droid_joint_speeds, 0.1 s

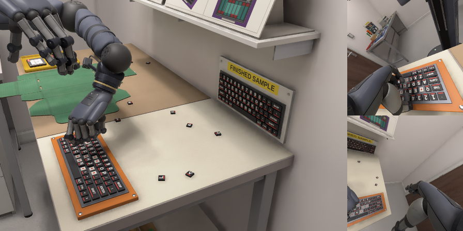R joints 110 13 -81 97 -106 96 -99, 517 34 313, 0 0 -100, 100 0 0, 96, tips 15 -12 123, 21 106 124, 4 106 125, -13 107 122, -28 104 102. L joints 77 55 -88 96 118 -69 -80, 467 196 41, 4 -2 -100, 37 93 0, 15, tips 17 -25 107, 17 -68 107, 7 -43 75, -10 -40 66, -21 -39 60. Torso joints 681. Base. Camera 891 -382 485, -29 83 -47, 95 32 0

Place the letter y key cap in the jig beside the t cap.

[-0.04, 0.02, -0.02, 0.04, -0.03, -0.02, 0.03, 0.00, 0.000, 0.000, 0.000, 0.000, 0.000, 0.000, 0.000, 0.000, 0.000, 0.000, 0.000, 0.000, 0.000, 0.000, 0.000, -0.19, 0.85, 0.05, 0.26, -0.12, 0.61, 0.98, 0.84, 0.000, 0.000, 0.000, 0.000, 0.000, 0.000, 0.000, 0.000, 0.000, 0.000, 0.000, 0.000, 0.000, 0.000, 0.000, 0.022, 0.000, 0.000, 0.00]
